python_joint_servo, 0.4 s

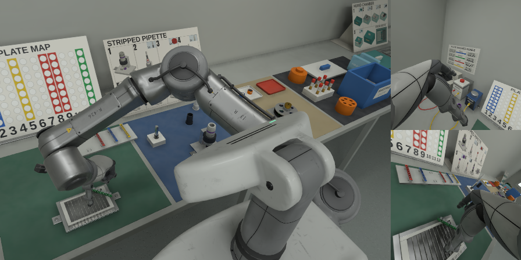R joints 115 8 -103 82 -90 90 -38, 517 112 50, 5 -2 -100, 66 -75 5, 68, tips 9 -6 134, 16 109 135, 7 47 80, -11 43 71. L joints -12 105 58 133 -116 89 -62, 476 394 390, 77 -14 -62, -40 -86 -31, 104, tips 9 10 133, 25 -112 135, 6 -113 135, -11 -113 131. Torso joints 593. Base. Camera -60 221 765, 61 -45 -65, -51 -85 11
right.servo_j([2.003, 0.136, -1.790, 1.440, -1.562, 1.578, -0.656])
right.gripper.move(0.068)
right.move_thumb(0.009, -0.006, 0.134)
right.move_index(0.016, 0.109, 0.135)
right.move_middle(0.007, 0.047, 0.080)
right.move_ring(-0.011, 0.043, 0.071)
left.servo_j([-0.217, 1.829, 1.016, 2.319, -2.030, 1.552, -1.080])
left.gripper.move(0.104)
left.move_thumb(0.009, 0.010, 0.133)
left.move_index(0.025, -0.112, 0.135)
left.move_middle(0.006, -0.113, 0.135)
left.move_ring(-0.011, -0.113, 0.131)
torso.move(0.593)
base.move(0.000, 0.000, 0.000)

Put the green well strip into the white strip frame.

right.servo_j([2.009, 0.141, -1.786, 1.444, -1.561, 1.579, -0.666])
right.gripper.move(0.069)
right.move_thumb(0.010, -0.004, 0.134)
right.move_ring(-0.011, 0.043, 0.072)
